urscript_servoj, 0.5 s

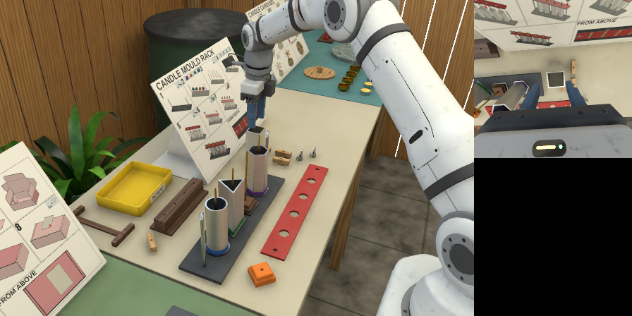R joints 35 52 67 0 62 -41, 617 -389 148, 0 0 -100, 11 -99 0, 52. Torso joints 545. Base. Camera 150 509 686, 42 -72 -55, -86 -51 1
servoj([0.6086, 0.8997, 1.1669, -0.0008, 1.0777, -0.7135])
rq_move(133)
set_torso([0.545])
set_base([0.000, 0.000, 0.0000])

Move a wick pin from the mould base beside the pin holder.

servoj([0.5279, 0.6334, 1.4509, -0.0005, 1.0641, -0.6329])
rq_move(198)
